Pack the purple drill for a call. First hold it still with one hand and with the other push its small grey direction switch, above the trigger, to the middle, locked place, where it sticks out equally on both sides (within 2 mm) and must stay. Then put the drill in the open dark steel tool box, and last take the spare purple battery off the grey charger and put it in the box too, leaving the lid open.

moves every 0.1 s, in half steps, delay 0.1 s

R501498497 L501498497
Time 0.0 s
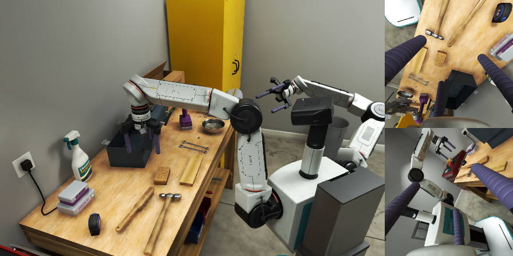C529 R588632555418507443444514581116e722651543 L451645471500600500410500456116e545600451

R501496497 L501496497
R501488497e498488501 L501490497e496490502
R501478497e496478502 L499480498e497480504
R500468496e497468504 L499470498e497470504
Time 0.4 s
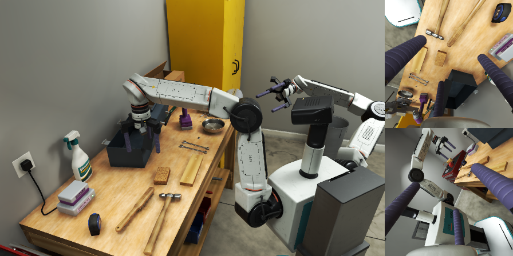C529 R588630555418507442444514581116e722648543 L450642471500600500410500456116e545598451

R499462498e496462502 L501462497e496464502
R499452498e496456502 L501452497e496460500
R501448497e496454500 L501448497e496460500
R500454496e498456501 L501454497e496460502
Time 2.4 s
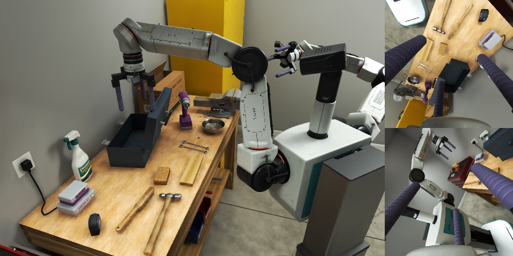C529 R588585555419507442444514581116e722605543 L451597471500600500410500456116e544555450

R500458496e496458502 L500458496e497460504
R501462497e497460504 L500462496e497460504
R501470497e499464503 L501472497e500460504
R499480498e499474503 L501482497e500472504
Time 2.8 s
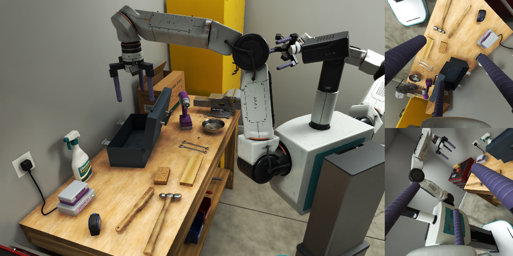C529 R588576555419507442444514581116e722596543 L450589471500600500410500456116e544546450

R499490498 L501490497e498490505
hold
R501496497
hold
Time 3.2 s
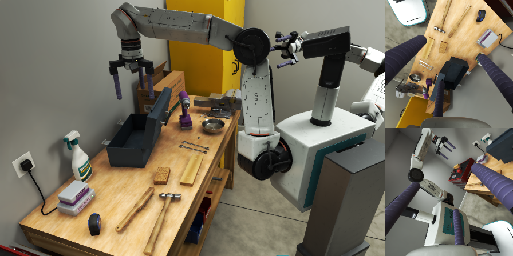C529 R588575556418507442444514581116e722593543 L451588471500600500410500456116e545543451

hold
R490512512504504500500 L509508518504494498500e502504526
R475532531510510497500 L517518541504486495500e510512551
R463550551513514495500 L525528566506478495500e517520572
R453562562515516494500 L531536583510474493500e520520566
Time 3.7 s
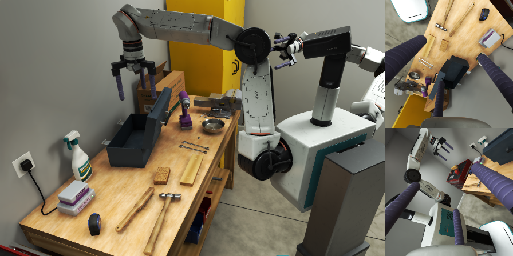C529 R584579560416511447448511585116e720592544 L453590477502600503414503450116e547545460

R450568569515518494500 L534540588512472492500
R451568566518520495500 L534540588512470492500
R450568564520522494500 L536540587512468492500
R449568567520522494500 L537540589512468492500e517516536
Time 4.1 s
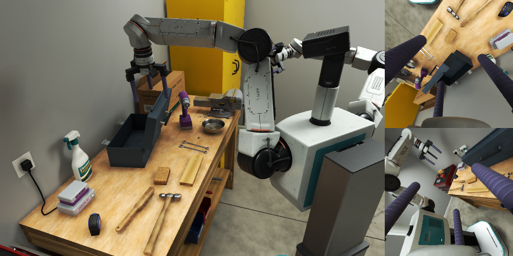C529 R575593574411519458458503591116e714590548 L459599495506599510425511435116e551547467

R451568570520522494500 L534540593512470492500e513514529
R450572573520522494500 L533542595512470489500
R449570571518522495500 L532540594513468491500
R448568569518522495500 L531538590512468492500e507506514
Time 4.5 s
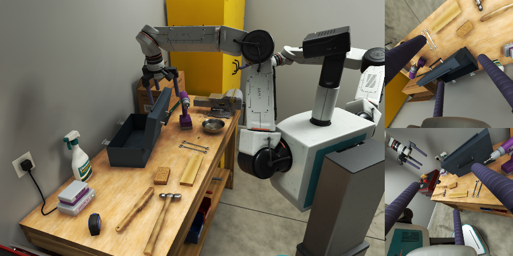C529 R564609590407527476472491596116e706588552 L467608516509598520444521420116e555550473

R450568569520522494500 L530538593512470492500e499502507
R451566570520522494500 L528536594513470491500e494502505
R451566570520520494500 L526536595513468491500e494506510
R449568571520520494500 L524534595512468492500e491508514
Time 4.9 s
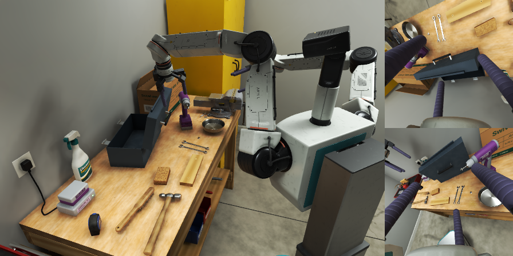C529 R551627608406534496488477596116e692589560 L475618541509595531470532410116e557551476

R449568571518522495500 L523534596512470492500e488510515
R451566570518522495500 L521532597514470493500e483508515
R452566569520522494500 L519530598514470493500e480510517
R452564569520522494500 L519528598512468492500e471510517
